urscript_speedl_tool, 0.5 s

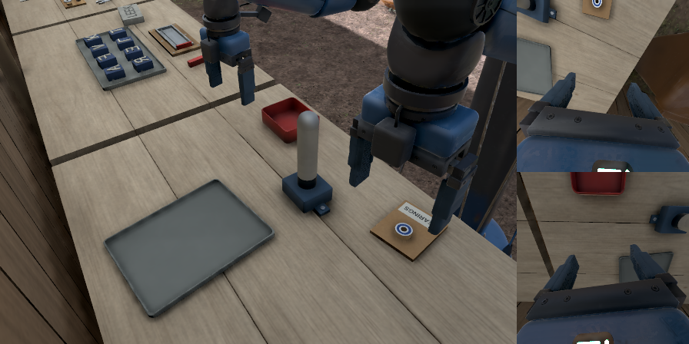R -85 423 727, 0 100 0, 67 0 -74, 94. L 135 335 319, 0 100 0, 67 0 -74, 94. Base. Camera 591, -5 67 74, 100 7 0

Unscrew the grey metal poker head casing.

speedl(in_tool([0.001, 0.000, 0.000, 0.00, 0.00, 0.00]), a=5) # right
rq_move(0) # right
speedl(in_tool([0.002, 0.000, -0.002, 0.00, 0.00, 0.00]), a=5) # left
rq_move(0) # left
set_base([-0.084, -0.066, 0.263])
